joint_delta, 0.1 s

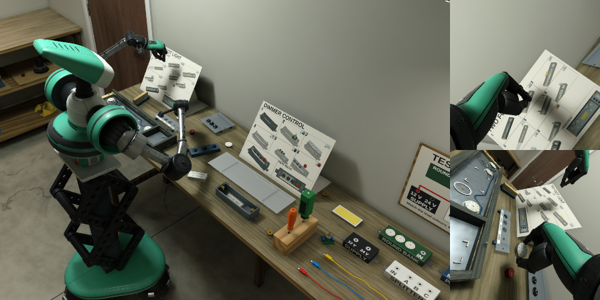R joints 44 36 -45 113 59 -60 -21, 486 -9 991, 31 13 -94, 31 92 23, 20, tips 14 23 124, 15 69 125, 7 45 63, -10 43 56, -22 42 51. L joints 60 56 -32 103 58 -68 9, 598 279 1164, 35 4 -93, -88 34 -32, 0, tips 10 -45 122, 21 -48 125, 6 -43 68, -10 -41 61, -21 -40 55. Torso joints 303. Base. Camera -557 -1527 2232, 52 58 -62, 75 -66 2

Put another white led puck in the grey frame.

R501462464532471480526485t501512498i502488497m500499501r500500500l500500500 L500500500500500500500501t502501501i500499501m500500501r500500501l500500501 B500500500
